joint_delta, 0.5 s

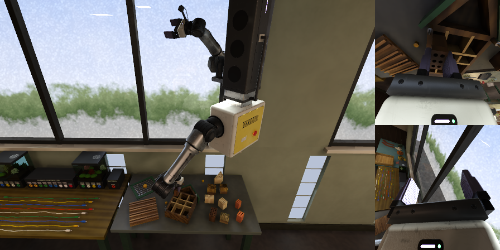R joints 142 -8 -60 60 56 -75 17, 400 175 1212, 90 44 -1, 36 -72 59, 94. L joints 7 47 -59 106 32 -70 -7, 278 258 132, 0 0 -100, -88 -47 0, 27. Torso joints 703. Base. Camera -566 891 1189, 67 -59 -44, -66 -75 0

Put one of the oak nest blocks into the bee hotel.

L497477493449489531488473
